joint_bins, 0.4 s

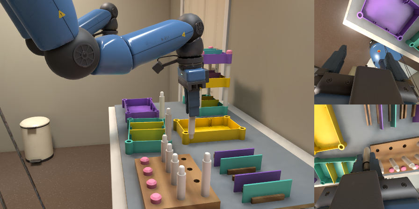R joints -14 19 85 -3 -100 30, 553 -106 160, 8 -3 -100, -28 -96 0, 18. L joints 26 18 97 0 -115 -26, 488 412 217, 0 0 -100, 0 -100 0, 94. Torso joints 831. Base. Camera 138 -688 394, 44 85 -29, 89 -46 0

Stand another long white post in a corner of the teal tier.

94 152 94 126 136 162 0 128 128 128 128 128 128 255 128 128 128 128
